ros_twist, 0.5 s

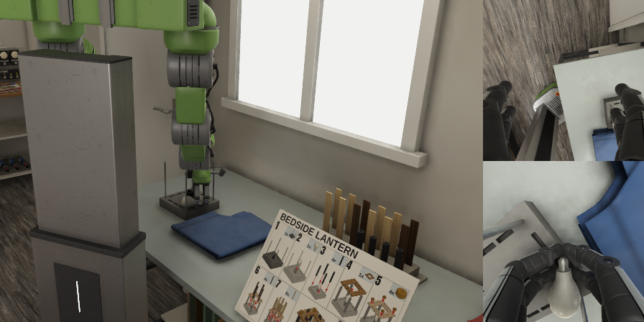R 504 -39 51, 0 1 -100, -88 -48 0, 0, tips 18 -7 147, 18 6 147, -18 17 147, -18 -17 146. L 470 423 339, 0 -1 -100, 75 -66 0, 126, tips 18 74 147, 18 -74 147, -18 -74 147, -18 74 147. Base. Camera -1012 -714 826, 89 30 -34, 34 -94 4

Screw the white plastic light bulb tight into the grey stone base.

right_twist: {linear: {x: 0.004, y: -0.001, z: 0.009}, angular: {x: 0.00, y: 0.00, z: 0.00}}
right_gripper: {position: 0.000}
right_thumb: {thumb_x: 0.000, thumb_y: -0.005, thumb_z: 0.000}
right_index: {index_x: 0.000, index_y: 0.006, index_z: 0.001}
right_middle: {middle_x: 0.000, middle_y: 0.000, middle_z: 0.000}
right_ring: {ring_x: 0.000, ring_y: 0.000, ring_z: 0.000}
left_twist: {linear: {x: 0.000, y: 0.000, z: 0.000}, angular: {x: 0.00, y: 0.00, z: 0.00}}
left_gripper: {position: 0.126}
left_thumb: {thumb_x: 0.000, thumb_y: 0.000, thumb_z: 0.000}
left_index: {index_x: 0.000, index_y: 0.000, index_z: 0.000}
left_middle: {middle_x: 0.000, middle_y: 0.000, middle_z: 0.000}
left_ring: {ring_x: 0.000, ring_y: 0.000, ring_z: 0.000}
cmd_vel: {linear: {x: 0.000, y: 0.000}, angular: {z: 0.000}}
